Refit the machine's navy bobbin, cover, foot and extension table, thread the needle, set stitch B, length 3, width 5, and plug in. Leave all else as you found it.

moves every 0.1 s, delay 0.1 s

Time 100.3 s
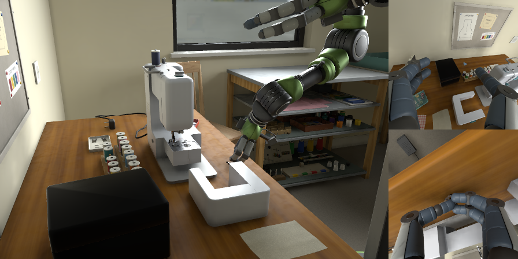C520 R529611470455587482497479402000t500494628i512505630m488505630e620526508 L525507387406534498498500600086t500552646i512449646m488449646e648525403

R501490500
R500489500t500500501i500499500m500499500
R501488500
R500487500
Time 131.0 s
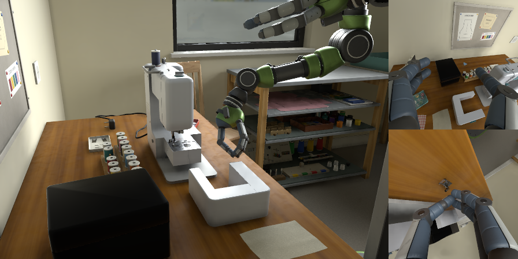C520 R529601469508574434592469476000t500494645i512505646m488504646e622526506 L525507387406534498498500600086t500552646i512449646m488449646e648525403

R508489478485518486500t500486501i500514501m500515501
R509484472479525481500t500485501i500515501m500516501
R507481469476532477500
R504478469473536475500
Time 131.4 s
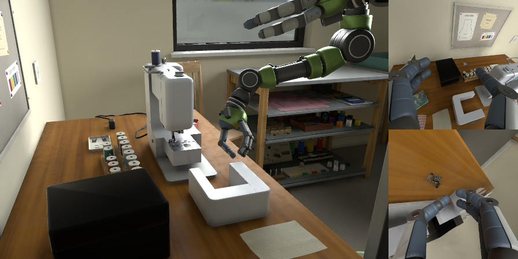C520 R531599463505564423583455467016t500483645i512516647m488515647e624526506 L525507387406534498498500600086t500552646i512449646m488449646e648525403

R498477472473538473500
R494478477473539472500
R488479482474540472500
R485480488475541472500
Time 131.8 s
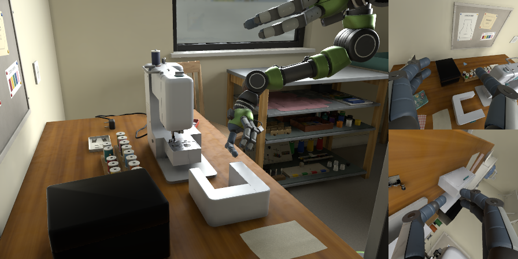C520 R530591454486541410551425458026t500478645i512521647m488521647e628526507 L525507387406534498498500600086t500552646i512449646m488449646e648525403

R482482493476542473500
R480485499476542473500
R478488504476543473500
R477490508477543473500
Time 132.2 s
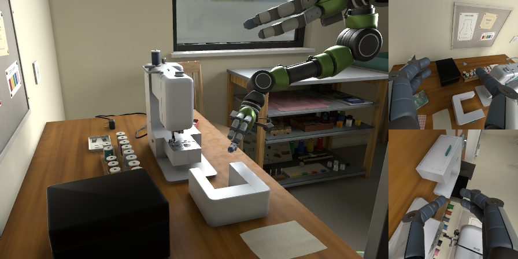C520 R524585451456526414509406467026t500478645i512521647m488521647e630526509 L525507387406534498498500600086t500552646i512449646m488449646e648525403

R477493513477543474500
R478495516478544474500
R479498520478544474500
R481500521478544475500
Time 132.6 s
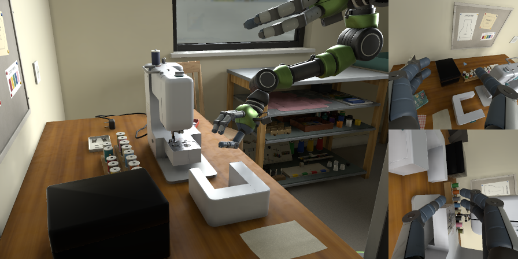C520 R517583453430523432476403492026t500478645i512521647m488521647e631525510 L525507387406534498498500600086t500552646i512449646m488449646e648525403

R484504523478545475500
R487505524478545475500
R491507524478545476500
R495509524478545476500
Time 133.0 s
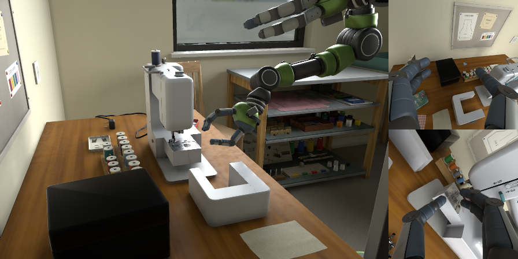C520 R510584462411534468456418536026t500478645i512521647m488521647e630525510 L525507387406534498498500600086t500552646i512449646m488449646e648525403

R499511521478545476500
R502513519478545476500
R506514516478545476500
R509515514478546477500
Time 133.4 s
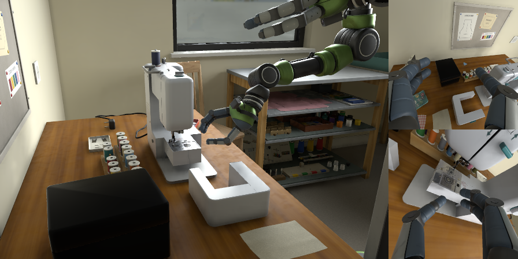C520 R509587469415553501464442573026t500478645i512521647m488521647e628526510 L525507387406534498498500600086t500552646i512449646m488449646e648525403

R513516510478546477500
R515516506478546477500
R518516501477545476500
R520516497478545476500
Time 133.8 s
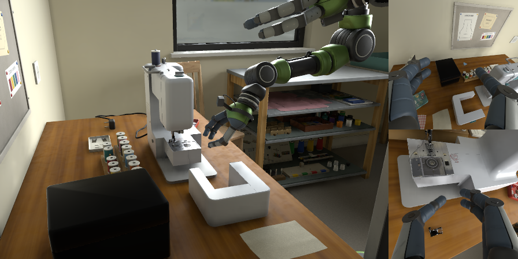C520 R512593474437575522494467594026t500478645i512521647m488521647e624526509 L525507387406534498498500600086t500552646i512449646m488449646e648525403

R521515492478546476500
R522515489479546476500
R521513486480545477500
R521511484482542478500
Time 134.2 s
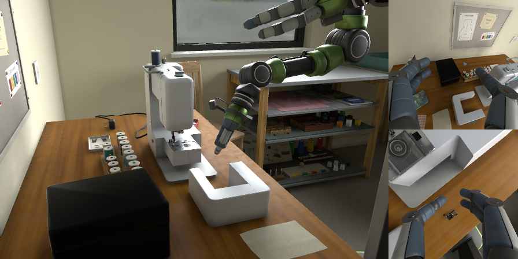C520 R519598472471592525535486593026t500478645i512521647m488521647e619526507 L525507387406534498498500600086t500552646i512449646m488449646e648525403

R517509484485536481500
R513506487489528485500
R508503491493518491500
R505501495
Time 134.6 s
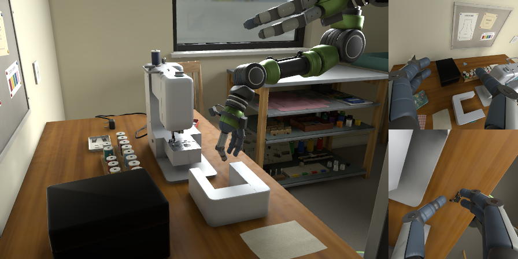C520 R525602467499599514567490573026t500478645i512521647m488521647e615526505 L525507387406534498498500600086t500552646i512449646m488449646e648525403

hold
R502500500
hold
hold
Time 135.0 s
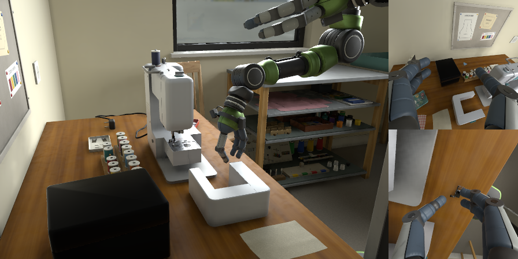C520 R526602466504599511573490568026t500478645i512521647m488521647e614526505 L525507387406534498498500600086t500552646i512449646m488449646e648525403

hold
R501505500t500504500i500495500m500495500
R501510500499499500500
R501514500t500504500i500495500m500495500
R501513500i500498499m500498499
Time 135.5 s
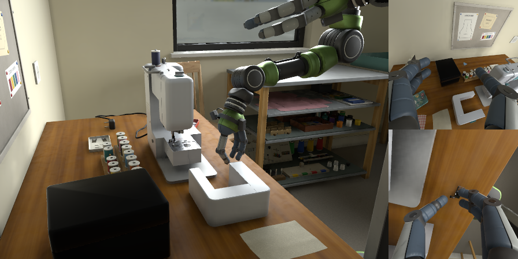C520 R526604466504599511572489568020t500481645i512518647m488518647e614526505 L525507387406534498498500600086t500552646i512449646m488449646e648525403

R501510500500499500500t500504499i500496499m500496499
Rt500501500i500499500m500499500
Rt500503499i500497499m500497499
Rt500500501i500501501m500501501
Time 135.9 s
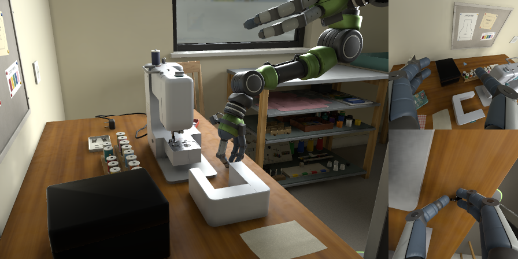C520 R526607466504599510572490569013t500484645i512514646m488514646e613526504 L525507387406534498498500600086t500552646i512449646m488449646e648525403

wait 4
R501500501
R501501501
hold
R501502500
hold
R501503500
R501499500t500499500
R501499501
Rt500498500
hold
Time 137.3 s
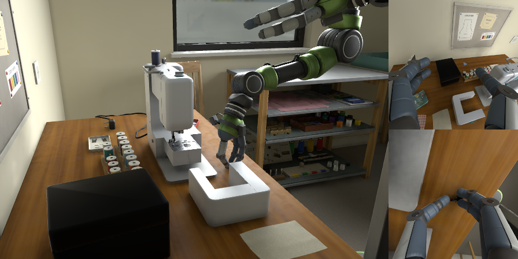C520 R526608466504599510572490569014t500484645i512515647m488515647e613526504 L525507387406534498498500600086t500552646i512449646m488449646e648525403

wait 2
Rt500504501i500494500m500494500
Rt500504500
Rt500505500i500494499m500494499
R501500500t500506500i500494500m500494500
Rt500501500i500497500m500499500
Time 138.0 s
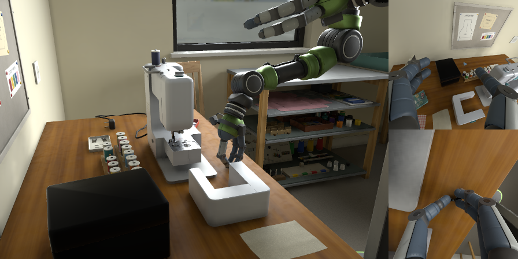C520 R526608466504599510572490569006t500487646i512510647m488510647e613526504 L525507387406534498498500600086t500552646i512449646m488449646e648525403

Rt500503498i500498499m500496498
Rt500504497i500498498m500494497
Ri500498498m500495497
Rt500505498i500497499m500494498
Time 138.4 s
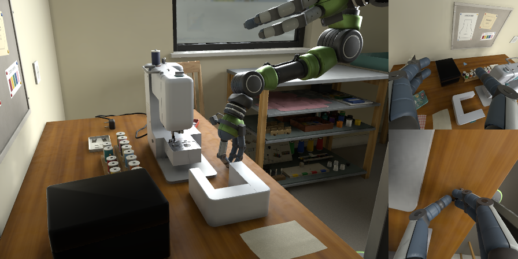C520 R526608466504599510572490569002t500489645i512506646m488509647e613526504 L525507387406534498498500600086t500552646i512449646m488449646e648525403

Rt500504499
hold
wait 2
R501499500
R501498500
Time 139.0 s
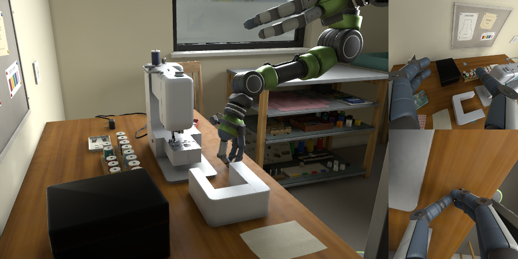C520 R526608466504599510572490569000t500490645i512503645m488508646e613526504 L525507387406534498498500600086t500552646i512449646m488449646e648525403

R501497500
R501496501
R501495501m500497499
R501493501t500503499
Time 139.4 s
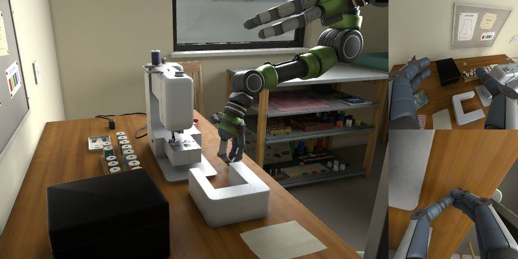C520 R526607466504599510572490569000t500492644i512503645m488505645e613526504 L525507387406534498498500600086t500552646i512449646m488449646e648525403

R500491500
R500489500m500499500
R501488500
R501489500i500499500
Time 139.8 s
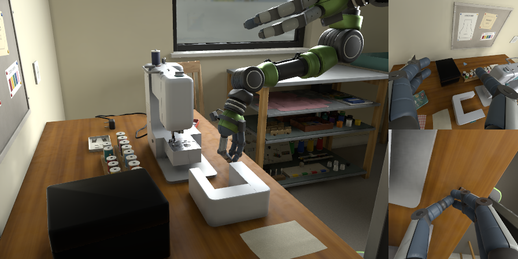C520 R526604466504599510572490569000t500493644i512504645m488504645e614526504 L525507387406534498498500600086t500552646i512449646m488449646e648525403

hold
hold
hold
hold
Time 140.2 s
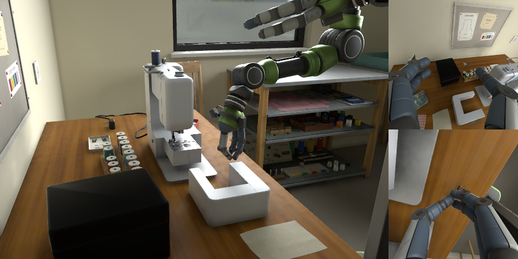C520 R526602466504599510572490569000t500493644i512504645m488504645e614526505 L525507387406534498498500600086t500552646i512449646m488449646e648525403

Rt500496502i500505502m500504502
Rt500481506i500519505m500519505
Rt500455507i500543507m500548506
Rt500444502i500556502m500550503
Rm500549496
Rt500473494i500526496m500531494
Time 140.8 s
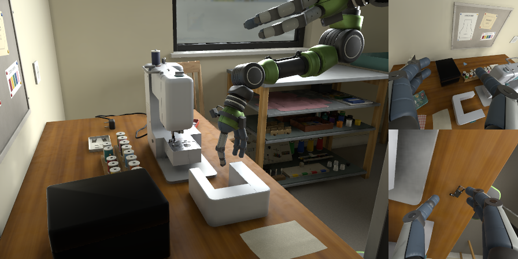C520 R526602466504599510572490569072t500453652i512542653m488543653e614526505 L525507387406534498498500600086t500552646i512449646m488449646e648525403

Rt500486495i500517495
hold
Rt500499499i500505498m500501499
R501500501500501501500t500509500i500493499m500491500
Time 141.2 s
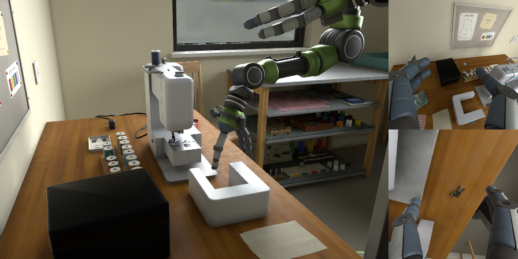C520 R526602466504599510572490569126t500426646i512571648m488573647e614526505 L525507387406534498498500600086t500552646i512449646m488449646e648525403

R501501502499502501500t500512500i500490499m500489499
R502502503499504501500t500511499i500490499m500490499
R502503504498505501500t500510499i500490499m500490499
R503503505498507502500t500511500i500489500m500488500
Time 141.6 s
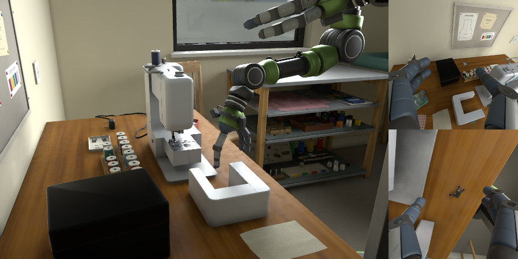C520 R526602466504599510573491568108t500437646i512562647m488562647e615526505 L525507387406534498498500600086t500552646i512449646m488449646e648525403

R503504505497508503500t500512500i500488500m500488500
R503504506497509503500t500513499i500488499m500488499
R503505507497510503500t500512494i500488495m500488494
R504505508496510503500t500513488i500488489m500487489
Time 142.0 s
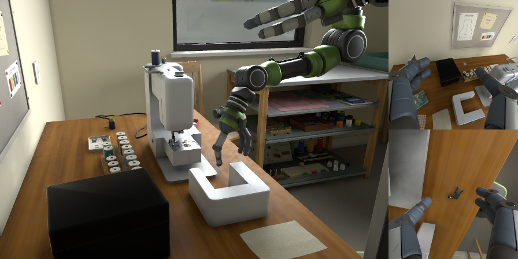C520 R527604467502600507578494562080t500451645i512548646m488548646e617526506 L525507387406534498498500600086t500552646i512449646m488449646e648525403

R504506508496511504500t500513486i500487486m500487486
R504506507496510504500t500511490i500489489m500489490
R504506507497510503500t500511495i500489495m500490495
R503504506497509503500t500510498i500490498m500491498
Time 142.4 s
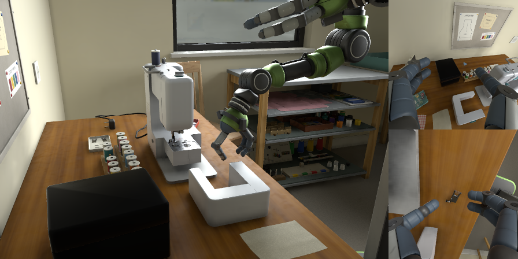C520 R528606470499600503585499553046t500468631i512531632m488531632e621526507 L525507387406534498498500600086t500552646i512449646m488449646e648525403

R503504505498508502500t500503499i500497499m500498499
R502503505498507502500t500501500i500498500m500499500
R502503505498505502500t500501500i500499500m500499500
R502502504t500504498i500497499m500497499
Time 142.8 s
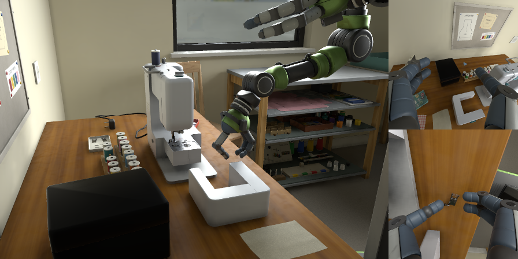C520 R528607471497600500589503545033t500475630i512524631m488525631e623526508 L525507387406534498498500600086t500552646i512449646m488449646e648525403

R502501503499502501500t500501500i500499500m500499500
R501500501t500502499i500498499m500498499
Rt500499500i500500501m500500501
Rt500502500i500498500m500498500
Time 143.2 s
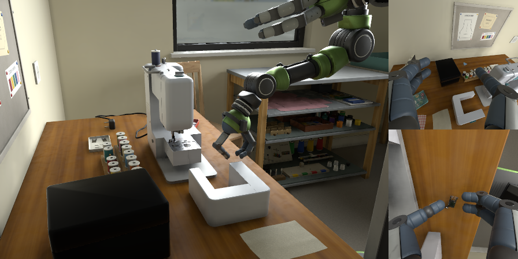C520 R529608472496600499591504542028t500477629i512522630m488523630e624526508 L525507387406534498498500600086t500552646i512449646m488449646e648525403

Rt500503499i500498499m500498499
Rt500500501i500499500m500499500
Rt500499501
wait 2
R502504500501499500500t500505500i500495500m500495500
R503508499
R503511499t500505500i500495500m500495500
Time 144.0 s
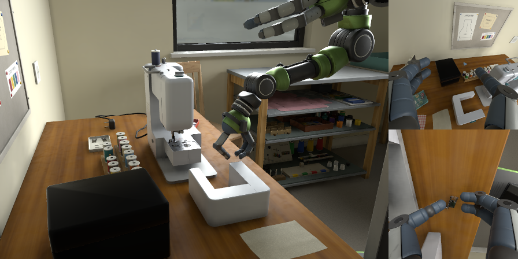C520 R529608472496600499591504542022t500480629i512519631m488519631e624526508 L525507387406534498498500600086t500552646i512449646m488449646e648525403

R502511500501499500500t500501500i500499500m500499500
R501508500t500503498i500498499m500498499
Rt500501500i500499500m500499500
Rt500503499i500498499m500498499
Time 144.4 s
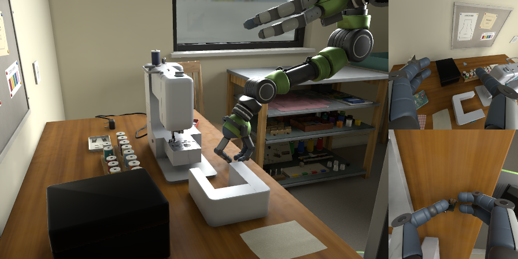C520 R529611472496600500590504543015t500484629i512516630m488516630e623526508 L525507387406534498498500600086t500552646i512449646m488449646e648525403

Ri500498499m500498499
Rt500499500i500500501m500500501
Rt500499501i500500501m500500501
Rm500500501
R501500500
R501501500
hold
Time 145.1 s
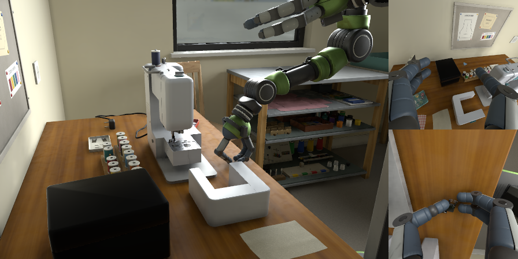C520 R529612472496600500590504543013t500484629i512515631m488515631e623526508 L525507387406534498498500600086t500552646i512449646m488449646e648525403

R501501500
R501502501
hold
R501502501
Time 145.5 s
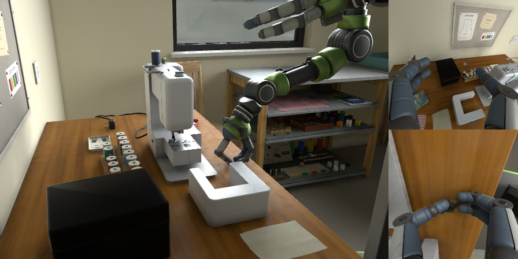C520 R529612472496600500590504543013t500485629i512514631m488515631e622526508 L525507387406534498498500600086t500552646i512449646m488449646e648525403

R501503501
hold
R501500500
Rt500499501
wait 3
R501500501
Rt500499501
hold
R501501501t500502501i500497500m500497500
Rt500505500i500495500m500495500
Ri500495500m500495500
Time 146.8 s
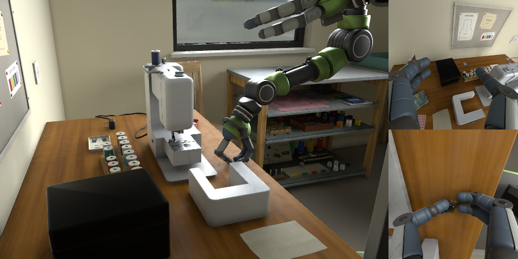C520 R529612472496600500590504543012t500485629i512514631m488514631e622526508 L525507387406534498498500600086t500552646i512449646m488449646e648525403

Rt500505500i500495500m500495500
Rt500499500i500495500m500499500
Rt500499500i500495500
Rt500502499i500500499m500498499
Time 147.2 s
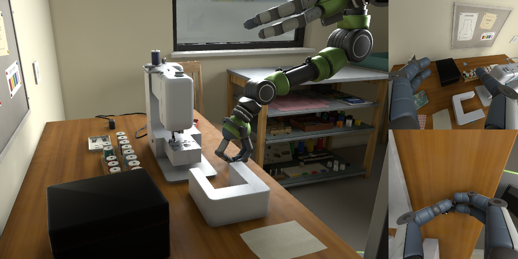C520 R529612472496600500590504543004t500488630i512508631m488511631e622526508 L525507387406534498498500600086t500552646i512449646m488449646e648525403

Rt500504498i500500498m500497498
Rm500497499
hold
hold
hold
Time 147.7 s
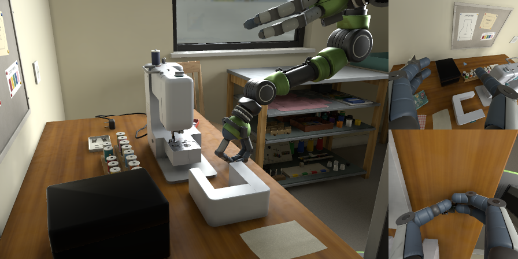C520 R529612472496600500590504543003t500488629i512506629m488511631e622526508 L525507387406534498498500600086t500552646i512449646m488449646e648525403

R501500500
R501499500
R501498500
R501496500
R501494500
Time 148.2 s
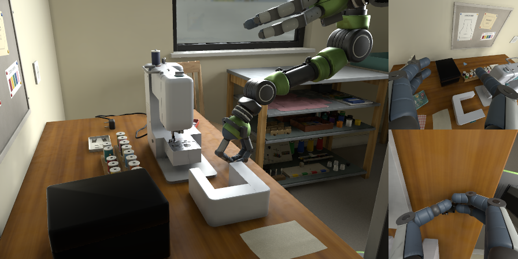C520 R529612472496600500590504543003t500489629i512506629m488511631e622526508 L525507387406534498498500600086t500552646i512449646m488449646e648525403

R501492500500499500500
R501491500500498500500
R501490501500497500500
R500488501500496500500
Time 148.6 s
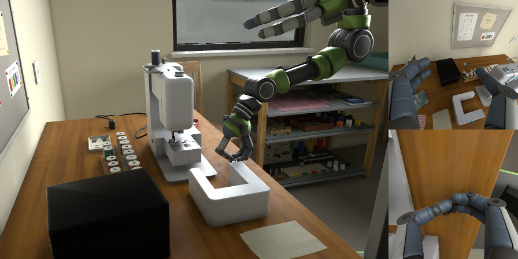C520 R529610472496600500590503544003t500489629i512506629m488512632e623526508 L525507387406534498498500600086t500552646i512449646m488449646e648525403

R500488500500496500500
R500490500
R501494500
Rt500502499m500495497
